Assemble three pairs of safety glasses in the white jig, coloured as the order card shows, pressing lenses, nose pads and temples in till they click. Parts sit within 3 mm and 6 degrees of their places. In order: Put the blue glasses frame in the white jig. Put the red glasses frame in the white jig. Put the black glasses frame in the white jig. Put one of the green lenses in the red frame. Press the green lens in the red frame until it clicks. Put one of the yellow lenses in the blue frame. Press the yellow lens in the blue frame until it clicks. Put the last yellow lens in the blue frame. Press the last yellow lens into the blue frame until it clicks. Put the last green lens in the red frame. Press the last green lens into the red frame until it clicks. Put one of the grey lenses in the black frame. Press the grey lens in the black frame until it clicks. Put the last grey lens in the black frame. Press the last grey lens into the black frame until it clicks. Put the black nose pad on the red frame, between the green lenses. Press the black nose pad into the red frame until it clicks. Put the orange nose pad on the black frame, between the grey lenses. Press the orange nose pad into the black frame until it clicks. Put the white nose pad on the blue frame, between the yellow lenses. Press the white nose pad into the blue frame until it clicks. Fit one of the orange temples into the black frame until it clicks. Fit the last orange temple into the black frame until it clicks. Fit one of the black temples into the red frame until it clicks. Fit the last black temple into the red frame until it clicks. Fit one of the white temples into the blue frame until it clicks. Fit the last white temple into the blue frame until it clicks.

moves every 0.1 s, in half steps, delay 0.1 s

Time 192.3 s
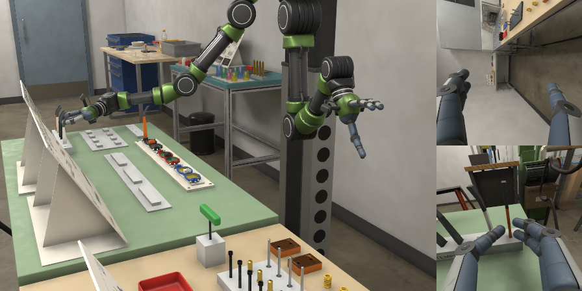C518 R334632728409523464463501593012t500485645i512514647m488514647e461597766 L597596551523531408493595530126t500575645i512426647m488426647e571621658

hold
R500498500
Rt500503501i500496500m500496500
Rt500504501i500495500m500495500
Rt500504500i500495500m500495500
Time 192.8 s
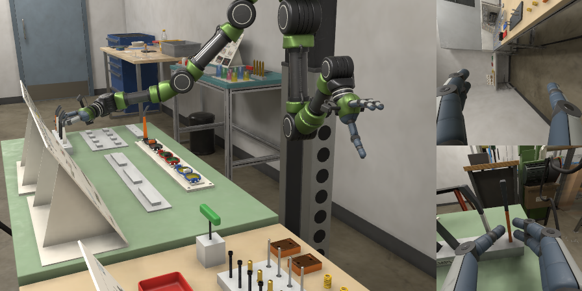C518 R333632727409523464463501593009t500486646i512512647m488512647e460596766 L598596551523531408493595530126t500575645i512426647m488426647e571621658

Rt500506500i500495500m500494500
Rt500506500i500495500m500494500
Rt500506497i500496498m500495498
Rt500516490i500487493m500487492
Rt500526483i500479488m500479487
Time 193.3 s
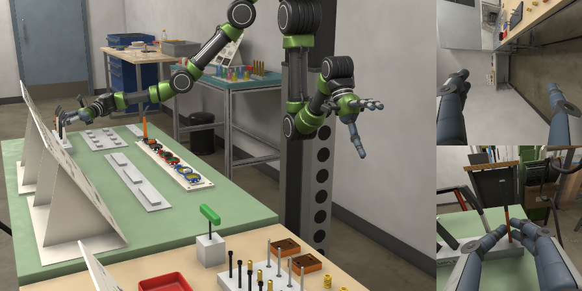C518 R333632727409523464463501593002t500490647i512508647m488508648e460596766 L598596551523531408493595530126t500575645i512426647m488426647e571621658

Rt500528482i500478488m500477487
Ri500478488
hold
Rt500526484m500477487
hold
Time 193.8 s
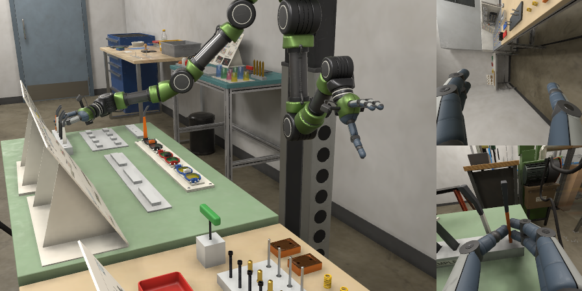C518 R332632727409523464463501593000t500492644i512507646m488508646e460596766 L598596551523531408493595530126t500575645i512426647m488426647e571621658

hold
R503490501
R504478502
R509460503
R519446506
R542436508500502500500
R567432510
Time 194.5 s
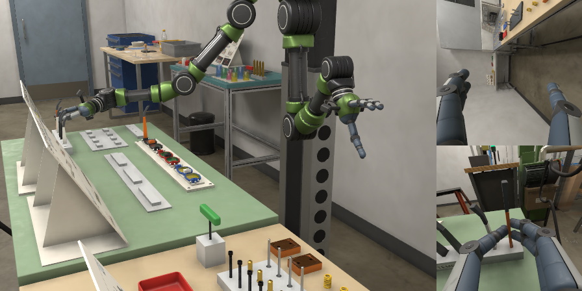C518 R334626728409523464464501593000t500492644i512507646m488508646e463598766 L597596551523531408493595530126t500575645i512426647m488426647e571621658

R593432504
R609430493500502500500
R617434473500502500500
R616438454
R614444436500502500500
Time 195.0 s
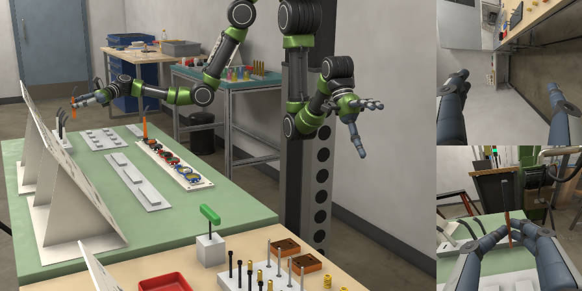C518 R354612726409524466465500594000t500492644i512507646m488508646e482611766 L598595551523531408493595530126t500575645i512426647m488426647e571621658

R610448427500504500500
R607454419
R605462413
R605470409500502500500
R604478407
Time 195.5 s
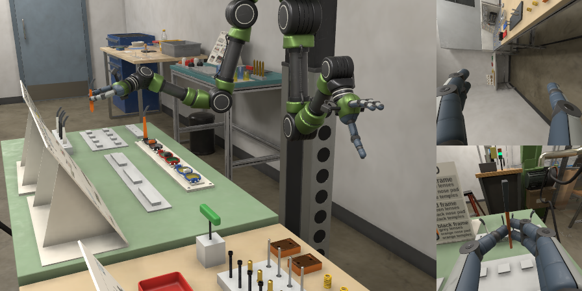C518 R379602708408525468468500595000t500492644i512507646m488508646e503618762 L598596551523531408493595530126t500575645i512426647m488426647e571621658

R605486406500502500500
R605494406
R606502408500502500500
R607510412
R609520415500502500500
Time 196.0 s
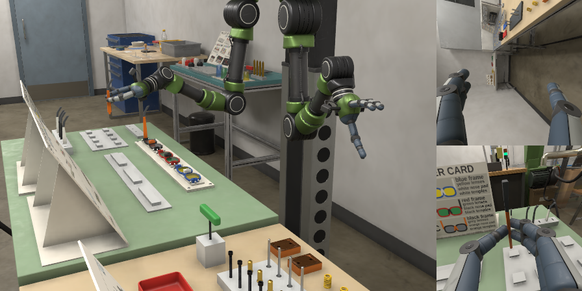C518 R399601690408525470469500595000t500492644i512507646m488508646e513620762 L598596551523531408493595530126t500575645i512426647m488426647e571621658

R610530420
R613538427500502500500
R614546433
R615554441500502500500
R613564449
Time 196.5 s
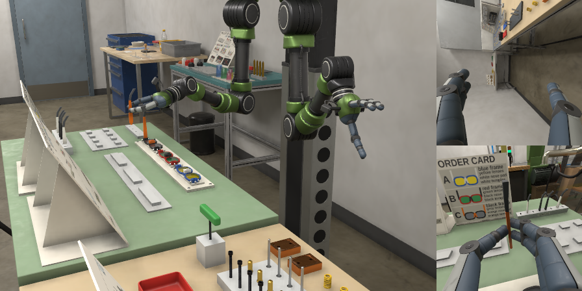C518 R424609672407526473471500596000t500492644i512507646m488508646e524621767 L598596551523531408493595530126t500575645i512426647m488426647e571621658

R607568461
R593568470
R570558481499500498500
R545544491
R522526497t500525485i500477487m500476486
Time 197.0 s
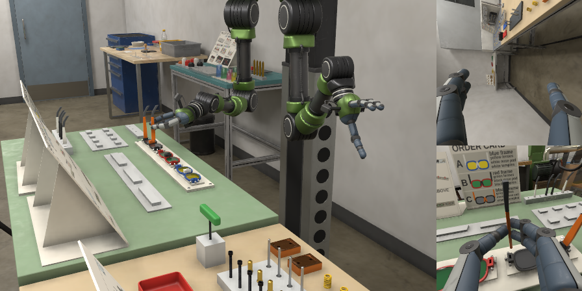C518 R442623666407526473472500596000t500492644i512507646m488508646e528621774 L598596551523531408493595530126t500575645i512426647m488426647e571621658

hold
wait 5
R501500504
hold
hold
hold
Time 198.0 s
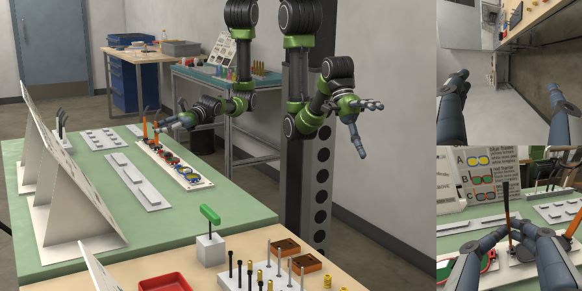C518 R443624666407526473472500596000t500492644i512507646m488507646e528621775 L598596551523531408493595530126t500575645i512426647m488426647e571621658

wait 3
R499502503501498502500
R499504503
R499510503501496502500
R501512504501496502500
R501512504
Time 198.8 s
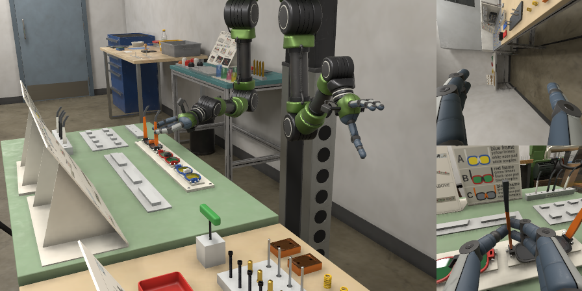C518 R443625666408526472471499596000t500492644i512507646m488507646e528621775 L598596551523531408493595530126t500575645i512426647m488426647e571621658

R501508504
R501504502500498500500
hold
hold
hold
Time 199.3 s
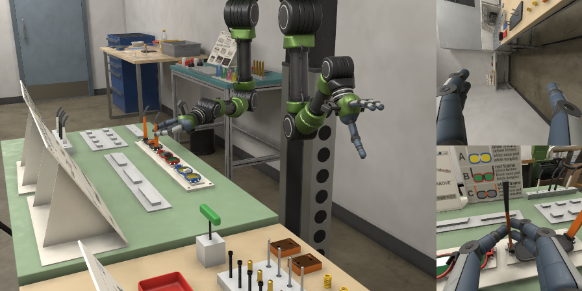C518 R443627666408525470469499595000t500492644i512507646m488507646e528621775 L598596551523531408493595530126t500575645i512426647m488426647e571621658

hold
R499502503
R499506503
R499512503
R499514503
R501518504
R499520503
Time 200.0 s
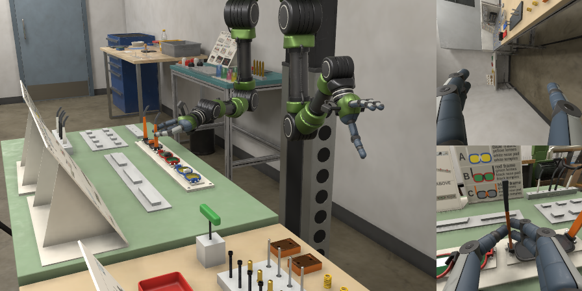C518 R443628666408525470469499595000t500492644i512507646m488507646e529621776 L598596551523531408492595530126t500575645i512426647m488426647e571621658

hold
hold
hold
R501512504t500519490i500482490m500481490
R499508503t500507497i500494497m500493497
R499504503t500499500i500501500m500501500
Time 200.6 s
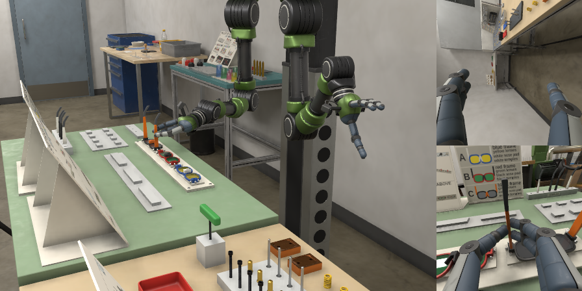C518 R443628666408524470469499595000t500491644i512507646m488507646e529621776 L598596551523531408492595530126t500575645i512426647m488426647e571621658

R499500503t500498500i500502500m500502500
R499498503t500497500i500503500m500503500
Rt500497500i500503500m500503500
hold
Ri500503500m500503500
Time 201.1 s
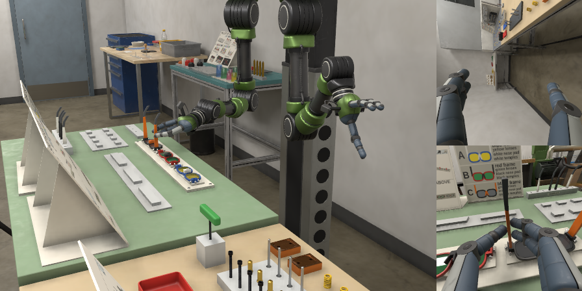C518 R443628666408526470469498595007t500487644i512511646m488511646e529621776 L598596551523531408493595530126t500575645i512426647m488426647e571621658

Rt500499500i500503500
Rt500498500m500502500
R505498504t500498500
R512496506t500498501m500501500
R525492515i500501500
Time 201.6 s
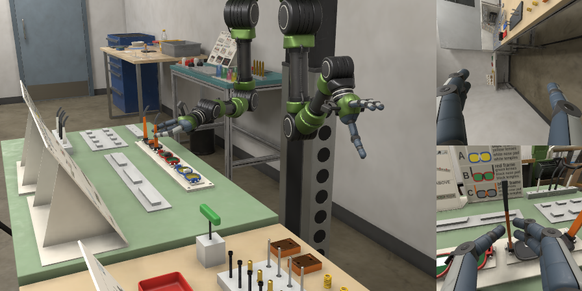C518 R443628666408526470469499595013t500485645i512514646m488514646e529621776 L598596551523531408493595530126t500575645i512426647m488426647e571621658

R539488524
R545486544t500501500i500499500m500499500
R541488571t500505498i500496499m500496499
R525492597t500502499i500499500m500499500
R503496617500498500500t500500501m500501501
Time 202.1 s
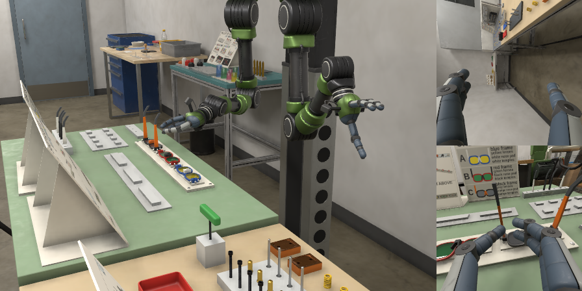C518 R450626674408526470469499595009t500486644i512513646m488513646e532619784 L598596551523531408493595530126t500575645i512426647m488426647e571621658

R478498620t500498501m500502501
R457500610498498501500
R444500595
R425502585
R408502578
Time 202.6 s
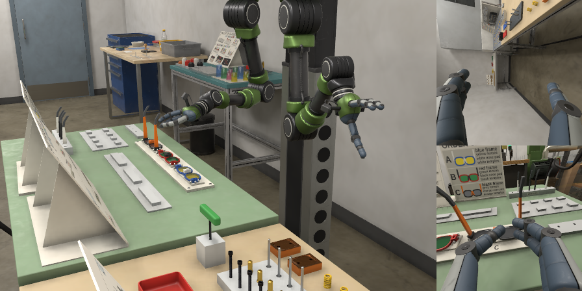C518 R444626697409526469467499595012t500485645i512513646m488514647e547614794 L598596551523531408492595530126t500575645i512426647m488426647e571621658

R391502570497498502500
R380504563
R372506554497498502500
R368506545
R367506536
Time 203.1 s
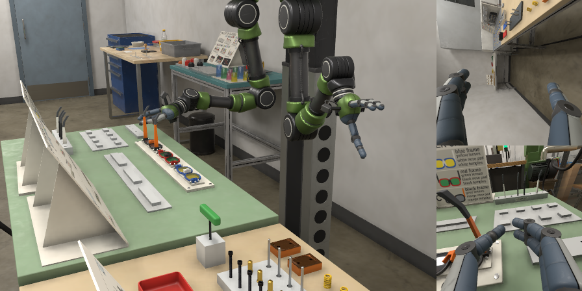C518 R420627710409524467466500594012t500485645i512513646m488514647e547618777 L598596551523531408492595530126t500575645i512426647m488426647e571621658

R366506527500498500500
R365506520
R364506514498498501500
R364504506
R365504501
